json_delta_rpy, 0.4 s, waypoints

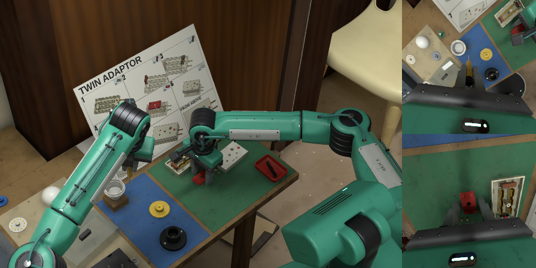R 674 -16 14, 0 0 -100, 93 36 0, 43. L 636 204 207, 21 -2 -98, -52 -85 -9, 13. Camera -382 518 1493, 60 -30 -74, -43 -90 2

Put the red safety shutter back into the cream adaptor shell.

{"right": {"position": {"x": -0.1, "y": 0.3, "z": 0.0}, "rotation": {"roll": 0.3, "pitch": 0.2, "yaw": -0.1}, "grip": 0.00}, "left": {"position": {"x": -0.1, "y": -0.3, "z": 0.1}, "rotation": {"roll": 0.1, "pitch": 0.4, "yaw": 0.0}, "grip": 0.00}}
